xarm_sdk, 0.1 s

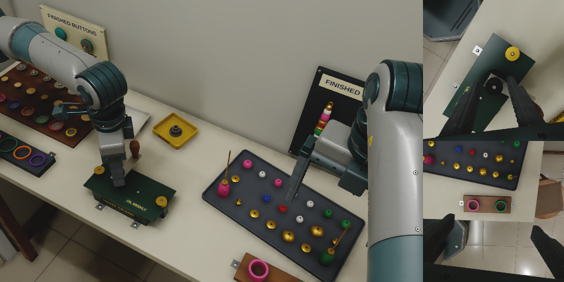R 523 -475 292, 0 0 -100, 0 -100 0, 128. L 483 -31 93, 0 0 -100, 67 74 0, 46. Camera 136 -455 822, 57 32 -76, 55 -83 7
right.set_servo_cartesian([523.0, -474.8, 292.2, -179.9, 0.1, 0.0])
right.set_gripper_position(850)
left.set_servo_cartesian([482.7, -30.9, 93.2, 179.9, -0.1, 138.1])
left.set_gripper_position(304)

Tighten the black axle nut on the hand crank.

right.set_servo_cartesian([523.0, -474.6, 292.3, -180.0, 0.1, 0.0])
left.set_servo_cartesian([483.8, -30.8, 94.3, 180.0, -0.1, 138.0])
